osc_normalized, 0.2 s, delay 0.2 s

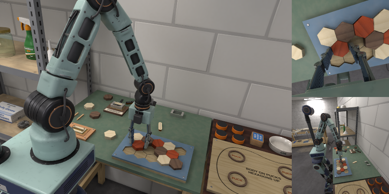R 326 -184 33, 0 1 -100, 1 -100 -1, 58. Base. Camera -383 -426 657, 84 27 -47, 35 -93 8

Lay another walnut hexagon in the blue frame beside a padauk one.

[0.060, 0.141, 0.107, 0.000, 0.002, 0.015, -0.04, 0.000, 0.000, 0.000]
